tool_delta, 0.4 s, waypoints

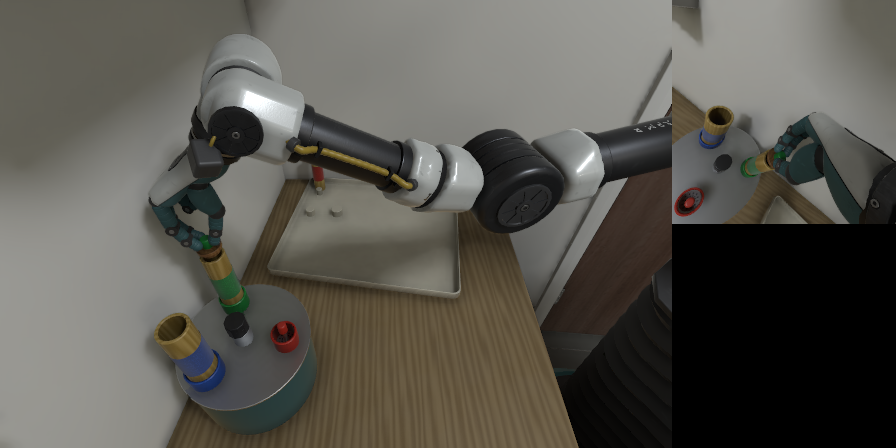R -208 304 329, -1 100 0, -100 -1 0, 7, tips 15 35 124, 24 56 125, 6 58 125, -10 43 56, -22 41 51. Base. Camera 1325, -6 67 74, 100 9 0

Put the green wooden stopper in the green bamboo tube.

R500500516500500500493t500509497i499497499m500495498r500500501l500500500 B500500500
